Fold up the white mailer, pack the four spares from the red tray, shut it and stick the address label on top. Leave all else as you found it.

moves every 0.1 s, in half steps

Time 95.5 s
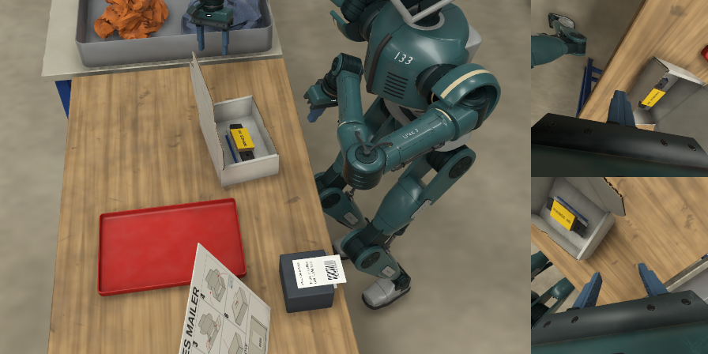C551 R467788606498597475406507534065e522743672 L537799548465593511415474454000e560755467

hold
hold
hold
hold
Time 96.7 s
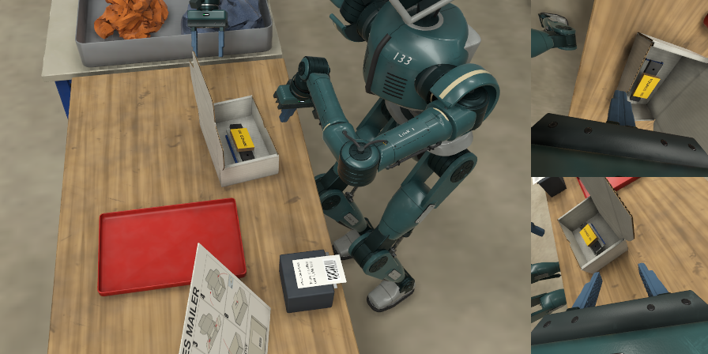C551 R463791602501573432400506505065e528750677 L516801550468594515410475464000e557756471

R488502492456476513500 L434506508501512502500
R486500493471486509500 L460508505
R488500495 L486508502
L500506500
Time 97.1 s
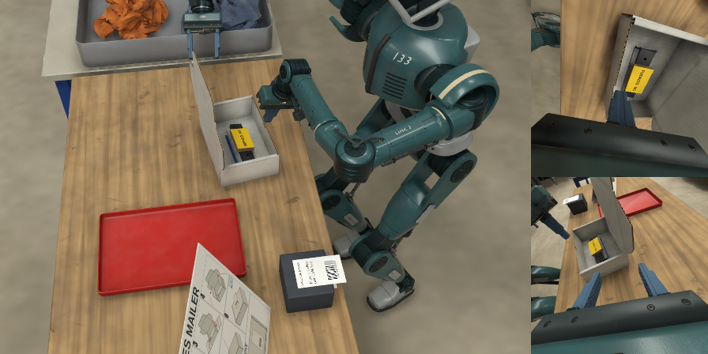C551 R460791601505557418400500494065e526750676 L506802551468593517408474469000e555757474

hold
hold
hold
R459502488e460476471 L500518500
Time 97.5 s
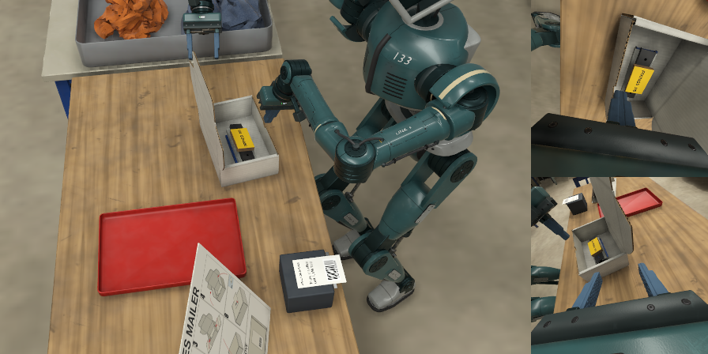C551 R460791601505557418400500494065e526750676 L507803551468593517409474469000e555757474

R417506475 L499536498500502500500
R399512467 L497542497
R404514466e424516418 L499536498
R419506456e435526422 L501522502
